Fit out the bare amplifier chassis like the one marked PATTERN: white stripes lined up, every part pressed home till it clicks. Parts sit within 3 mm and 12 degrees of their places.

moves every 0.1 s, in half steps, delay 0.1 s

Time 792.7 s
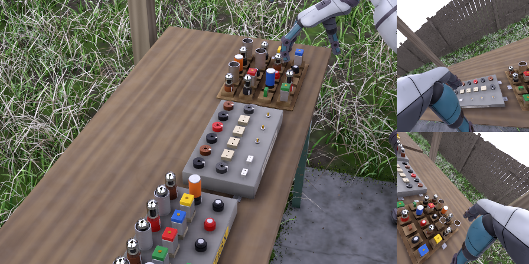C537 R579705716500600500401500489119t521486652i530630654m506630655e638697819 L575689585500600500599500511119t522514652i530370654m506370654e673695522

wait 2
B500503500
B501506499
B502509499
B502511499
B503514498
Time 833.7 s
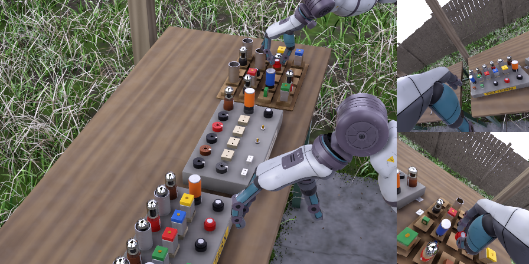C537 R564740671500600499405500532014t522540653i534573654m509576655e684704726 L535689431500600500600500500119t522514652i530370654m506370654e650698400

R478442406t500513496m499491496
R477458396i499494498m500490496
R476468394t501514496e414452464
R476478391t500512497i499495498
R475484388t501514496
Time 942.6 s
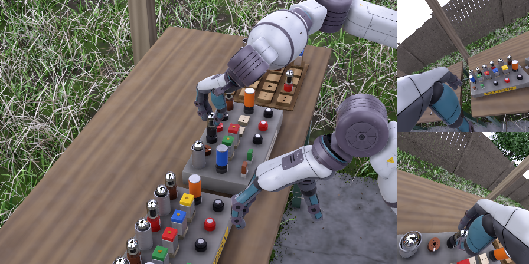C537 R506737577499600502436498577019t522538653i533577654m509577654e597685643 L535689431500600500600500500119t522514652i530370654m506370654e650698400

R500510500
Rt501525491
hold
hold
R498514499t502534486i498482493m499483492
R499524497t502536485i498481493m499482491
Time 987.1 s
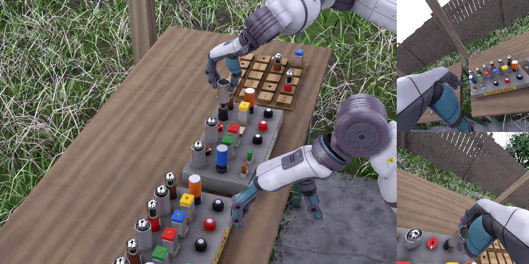C537 R515729605500600500422500562029t521534652i534583654m508583654e613683675 L535689431500600500600500500119t522514652i530370654m506370654e650698400

R500542500
R500534500
R500524500
R500516500
hold
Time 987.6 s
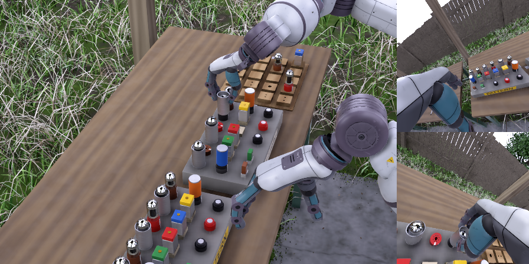C537 R515738605500600500422500562029t521534652i534583654m508583654e612687676 L535689431500600500600500500119t522514652i530370654m506370654e650698400

hold
hold
R501500498499500502500t503534488i498482494m500483493
R501502498t503536487i497481494m500482493e503492502
R500506500t503538485i497479493m499480492e502496501
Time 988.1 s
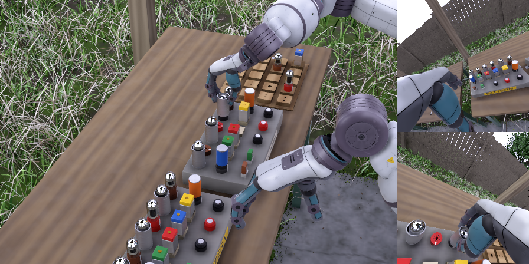C537 R515739605499600499422500562028t521534652i534582654m509583654e613687676 L535689431500600500600500500119t522514652i530370654m506370654e650698400

R500508500
R503520499
R502526497
R501536498
R501538498
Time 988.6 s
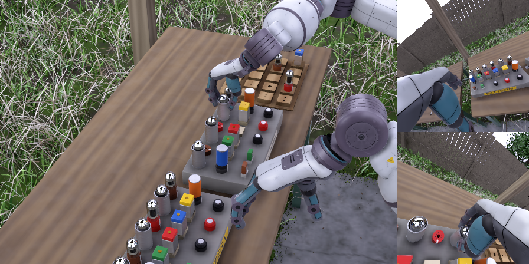C537 R515743605499600499422499562028t520535652i534582654m508583654e612689676 L535689431500600500600500500119t522514652i530370654m506370654e650698400

R503540499
R500544500t506538486
R501544498
hold
hold
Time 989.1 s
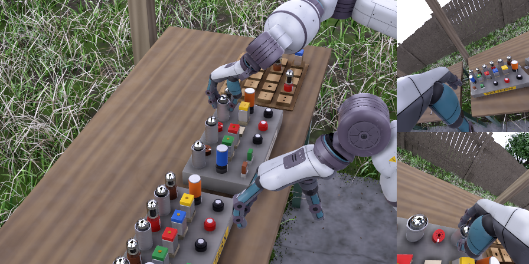C537 R516744605497600500422498563027t520536652i535583654m508583653e612690676 L536688431500600500600500500119t522514652i530370654m506370654e650698400

R501516498
R501496498
R501494498
hold
hold
hold
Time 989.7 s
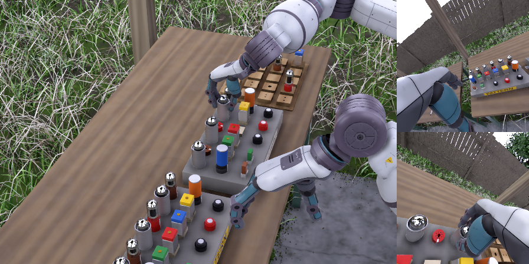C537 R516744605499600500422499562027t520536652i535583654m508583654e612689676 L535689431501600500600500500119t522514652i530370654m506370654e650698400

Rt504529490i497484496m500485495
R501498498t501510498i499495499m500495499
Rt500499500i500500499m500500499
R501498498i500501500m500500499
R501486498m500501500
R501466498t500499500i499500500
R501440498t500497500i500502500m500502500
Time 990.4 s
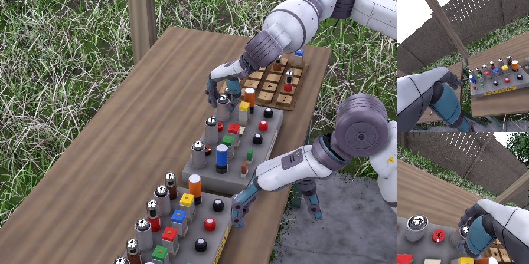C537 R516742605499600499422500562032t520533653i535586655m507586654e612688676 L535689431500600500600500500119t522514652i530370654m506370654e650698400

R505422503t501491500i499506500m501506500
R520420524500498500500t501491500i499508500m501508500e525462520
R537430551500494500500i499504500m501505500
R552448572500492500500t501498500i499500500m501501500
R559468583500492500500
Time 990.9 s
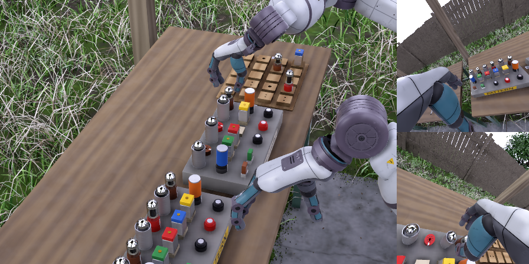C537 R521724611499600499420499560048t521524653i534593655m509593654e621681684 L535689431500600500600500500119t522514652i530370654m506370654e650698400

R564484587501492498500
R564492587499490497500m500499500
R564496587499490497500
R564500587500492500500e587518573
R566504588500492500500
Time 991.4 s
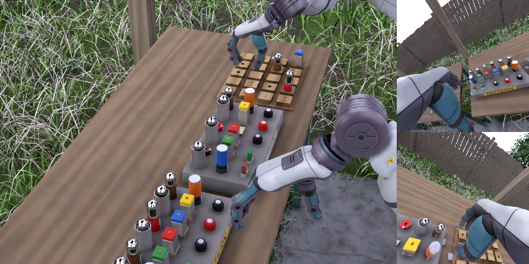C537 R538720634499600499415499553047t521524653i533591655m509592654e642685705 L535689431500600500600500500119t522514652i530370654m506370654e650698400

R566506588499492497500
R564510587499492497500
R562512586501492498500
R564514587501490498500
R565516585501490498500
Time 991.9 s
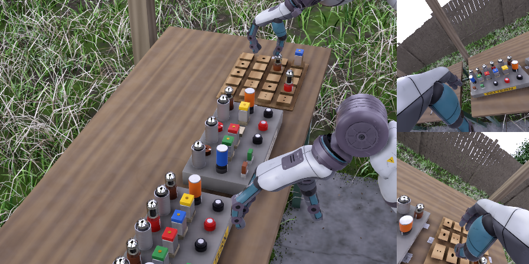C537 R557723658499600500411499546047t521524653i533591655m509592654e667695720 L535689431500600500600500500119t522514652i530370654m506370654e650698400

R565520585498492499500
R562522586498492499500
R562526586501492498500
R562530583501492498500
R560536582500492500500
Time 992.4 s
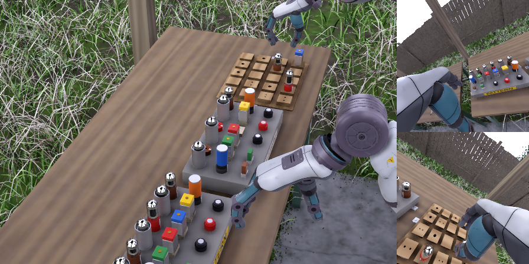C537 R572728678499600500408499539047t521524653i533591655m509592654e694707728 L535689431500600500600500500119t522514652i530370654m506370654e650698400

R559538579500492500500
R555542571500492500500e589542504 Le498500499
R545544561498494499500e577538498
R533546546498496499500e557530495
R521542531500496500500
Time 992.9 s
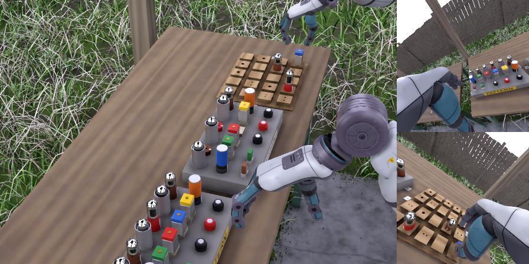C537 R587739697499600499406500533047t521524653i533591655m509592654e717716728 L535689431500600500600500500119t522514652i530370654m506370654e650697400

R513536517
R507528507
R502514501
hold
hold
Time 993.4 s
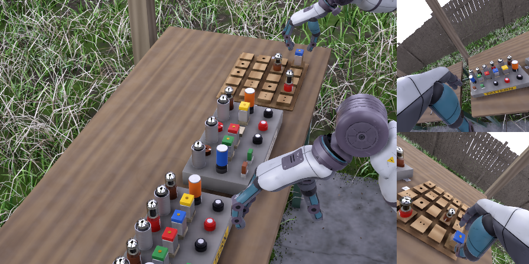C537 R589746700499600499405499532047t521524653i533591655m509592654e721718728 L535689431500600500600500500119t522514652i530370654m506370654e651697400

hold
R500516500501502498500t500503501i500496500m500497500
R500532500t500506501i500493500m500493500
R500538500501502498500t500509500i500490500m500491500
R500528500t500510500i500490500m500490500
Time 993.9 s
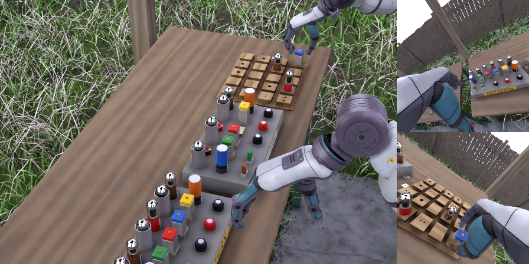C537 R589751700500600500406500533035t521529653i533585655m509585654e721718728 L535689431500600500600500500119t522514652i530370654m506370654e651697400

R500518500t500510500i500495500m500495500
R500508500t500503500i500495500m500495500
Rt501505498i500496499m500497499
Rt502520493i499488496m499489495
Rt504535486i497482493m499483492
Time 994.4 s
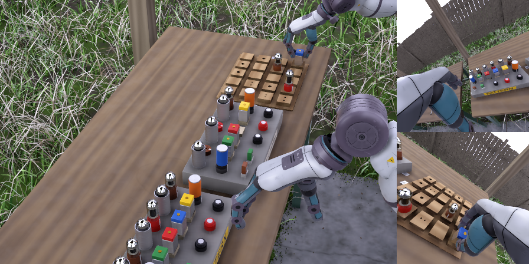C537 R589754700500600500406500533023t522536653i534579655m509579654e722718728 L535689431500600500600500500119t522514652i530370654m506370654e651697400

Rt504538485i497480493m499482492
Rt504538484i497479492m499481492
R502498501
R500490500
R501476498
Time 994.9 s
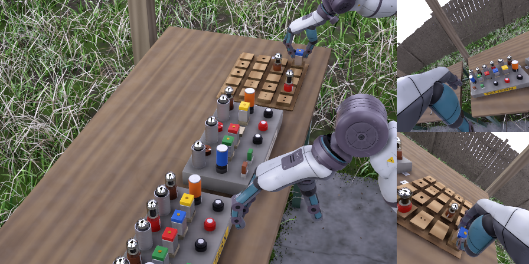C537 R589753700500600500406500533021t521537652i534578654m510579654e722718728 L535689431500600500600500500119t522514652i530370654m506370654e651697400

R499452494
R492436486t504536486i497480493
R475434456
R460444428t504534486m498482492
R451452411t504533487i497481494m498483493
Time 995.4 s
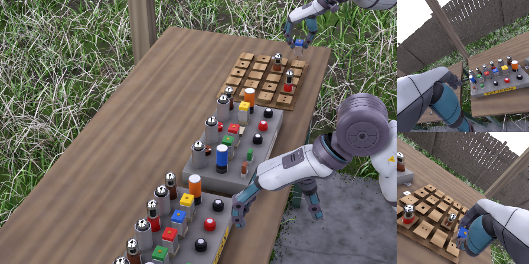C537 R585739692500600500406500533021t521537653i534578654m509579654e711713729 L535689431500600500600500500119t522514652i530370654m506370654e651697400

R449456407
R450460406t504532488
R452462407i498481493m500484493
R452464407t504531489i498482494
R450466406t503530489m499485494e405448474
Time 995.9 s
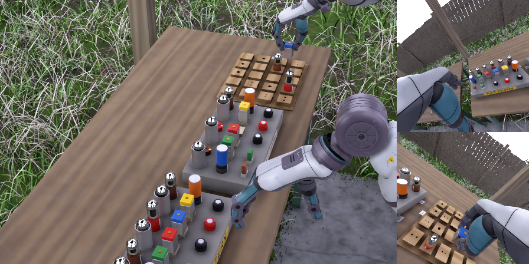C537 R571728668500600500406500533022t522537653i534578655m510579654e685704726 L535689431500600500600500500119t522514652i530370654m506370654e650697400

R448468405i497483494e406442470
R447466404t503529490e404446464 Le497506498
R448472402i498483494e403454459
R448476405t504530489e406454451
R448478405
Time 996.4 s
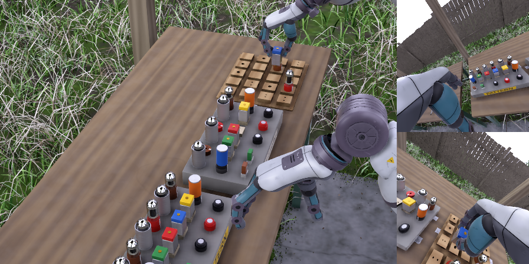C537 R557721643501600500406501533022t521536653i534578655m508579654e660690716 L535689431500600500600500500119t522514652i530370654m506370654e650698400

R450478403499498502500
R448480402t504532488i497482493m499484493
R448486402e418464435
R448492402e418466428
R448496402t504534487i498481493m500483493e421472426
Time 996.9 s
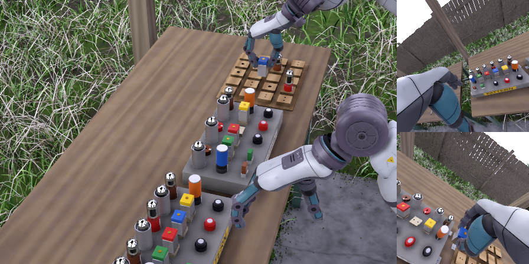C537 R543716617501600500405501532022t521537653i533578654m508579654e637681700 L535689431500600500600500500119t522514652i530370654m506370654e650698400

R448504402t504535486i498480493e426480426
R448516402e428486423
R450530406i497481493
R455544413t504534487
R464560433
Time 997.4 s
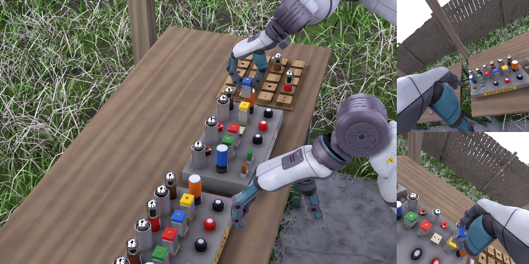C537 R530722592501600500405501532021t521537653i534578654m510579654e618678680 L535689431500600500600500500119t522514652i530370654m506370654e650698400

R475568454t504533488i497482494m498484493
R487570475
R495558490t504532488
R499542497
R502528501e499508502
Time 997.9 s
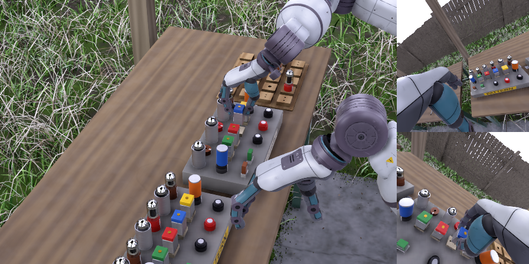C537 R526737585500600500405500532022t521537653i533578655m509579654e612685675 L535689431500600500600500500119t522514652i530370654m506370654e650698400

R502516501e502500504
R500504500
hold
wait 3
R500500500502500501500
R503500499502500504500
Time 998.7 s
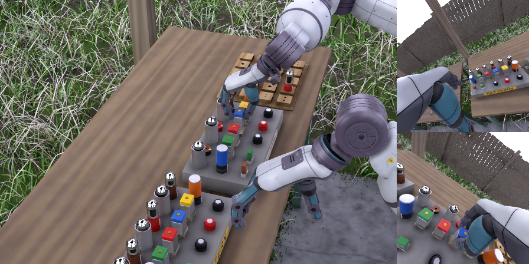C537 R526739585500600500405500532022t521537653i533578655m509579654e612685675 L535689431500600500600500500119t522514652i530370654m506370654e650698400

R503504499
R500508500
R500514500
R500514500t503531489
R500508500
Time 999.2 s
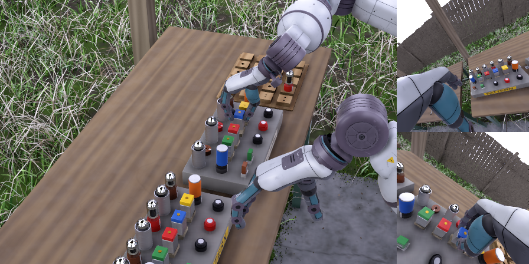C537 R526741585499600501405498532022t521537653i533578655m509579654e612686675 L535689431500600500600500500119t522514652i530370654m506370654e650698400

hold
hold
R500508500t504536486i497480493m499482492
R501518498t505537485i497479492
R503526499t505538485m499481492
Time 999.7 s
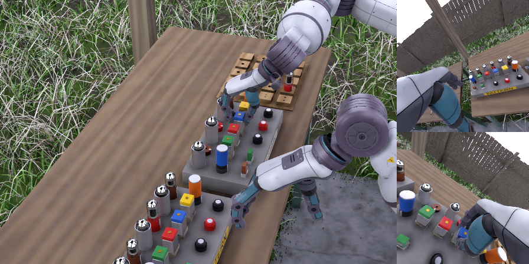C537 R526743585498600501405498532021t521537653i533578655m509579654e612687675 L535689431500600500600500500119t522514652i530370654m506370654e650698400

R502532501
R500538500
R500542500
R500542500
hold
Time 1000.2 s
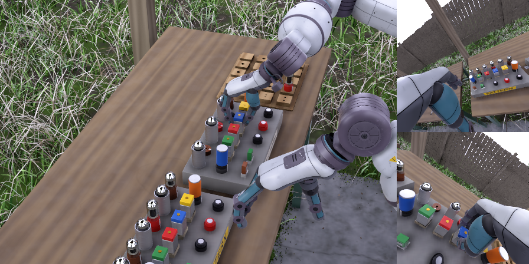C537 R526744585497600500406497533021t521538652i533579654m509579654e612688676 L536688431500600500600500500119t522514652i530370654m506370654e650698400

hold
R500518500
R500498500
R501494498
hold
hold
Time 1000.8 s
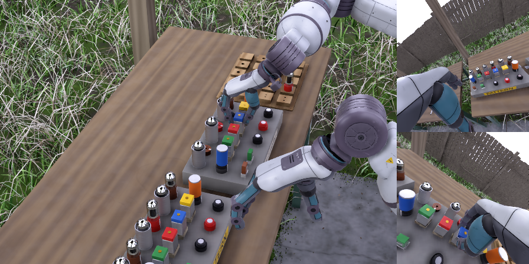C537 R526743585499600501405499532021t521537652i533579654m509579654e612687676 L534689431501600500600499500119t522514652i530370654m506370654e650698400

hold
Rt503529490i498484495m499485494
R503498499t501510497i499495498m500495498
Rt500499500i500501500m500501500
R501496498
R501484498t500499500
